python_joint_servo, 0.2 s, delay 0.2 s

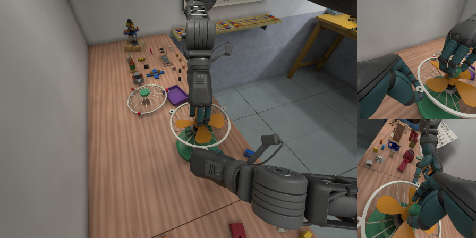R joints 38 37 -68 115 48 -57 1, 391 2 176, -1 0 -100, 38 93 0, 33, tips 15 23 124, 23 71 126, 6 70 125, -10 40 66. L joints 1 32 -21 104 71 -57 -1, 426 104 146, -31 -57 -76, -88 48 0, 3, tips 15 -34 125, 16 -60 126, 7 -45 63, -10 -43 56. Torso joints 485. Base. Camera 568 296 560, -21 -61 -76, -94 34 -1
right.servo_j([0.655, 0.645, -1.193, 2.011, 0.839, -0.998, 0.016])
right.gripper.move(0.033)
right.move_thumb(0.015, 0.023, 0.124)
right.move_index(0.023, 0.071, 0.126)
right.move_middle(0.006, 0.070, 0.125)
right.move_ring(-0.010, 0.040, 0.066)
left.servo_j([0.021, 0.561, -0.371, 1.817, 1.245, -0.986, -0.022])
left.gripper.move(0.003)
left.move_thumb(0.015, -0.034, 0.125)
left.move_index(0.016, -0.060, 0.126)
left.move_middle(0.007, -0.045, 0.063)
left.move_ring(-0.010, -0.043, 0.056)
torso.move(0.485)
base.move(0.000, 0.000, 0.000)

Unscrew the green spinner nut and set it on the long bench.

right.servo_j([0.381, 0.443, -1.087, 2.105, 0.050, -1.450, 0.915])
right.gripper.move(0.032)
right.move_thumb(0.016, 0.022, 0.124)
right.move_index(0.024, 0.071, 0.126)
right.move_middle(0.006, 0.070, 0.126)
right.move_ring(-0.010, 0.041, 0.065)
left.servo_j([0.021, 0.562, -0.370, 1.819, 1.244, -0.987, -0.019])
left.gripper.move(0.000)
left.move_thumb(0.018, -0.052, 0.119)
left.move_index(0.018, -0.042, 0.119)
left.move_middle(0.007, -0.045, 0.062)
